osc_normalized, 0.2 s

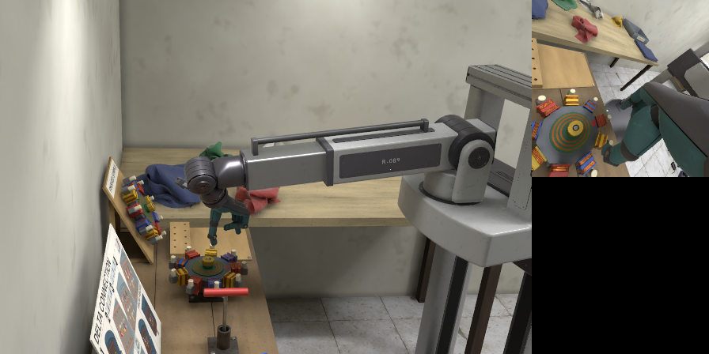R 588 -177 183, 0 0 -100, -92 -40 0, 43, tips 15 5 122, 15 90 122, 7 37 87, -8 31 78, -18 32 70. Base. Camera 1131 1182 986, -39 -83 -40, -91 40 7

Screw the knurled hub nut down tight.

[-0.073, 0.091, 0.142, 0.000, -0.001, 0.198, 0.07, 0.000, 0.000, 0.000, 0.000, 0.000, 0.000, 0.000, 0.000, 0.000, 0.000, 0.000, 0.000, 0.000, 0.000, 0.000, 0.000, 0.000, 0.000]
